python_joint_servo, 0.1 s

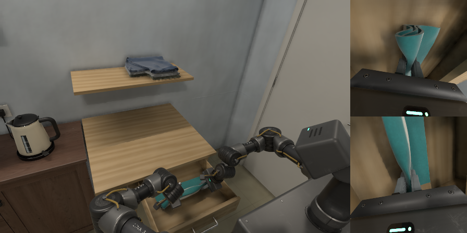R joints 77 21 -101 109 -63 -38 -102, 508 -73 744, 38 21 -90, 92 -1 39, 13. L joints 69 30 -90 112 -65 -39 67, 508 113 744, 38 -24 -90, 92 -1 39, 13. Torso joints 659. Base. Camera 6 422 1623, 73 -41 -54, -45 -89 7
right.servo_j([1.343, 0.360, -1.769, 1.904, -1.093, -0.667, -1.776])
right.gripper.move(0.013)
left.servo_j([1.200, 0.517, -1.567, 1.947, -1.133, -0.686, 1.162])
left.gripper.move(0.013)
torso.move(0.659)
base.move(0.000, 0.000, 0.000)

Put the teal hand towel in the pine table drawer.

right.servo_j([1.318, 0.363, -1.778, 1.902, -1.075, -0.678, -1.788])
right.gripper.move(0.006)
left.servo_j([1.183, 0.517, -1.586, 1.945, -1.112, -0.697, 1.156])
left.gripper.move(0.007)
torso.move(0.660)
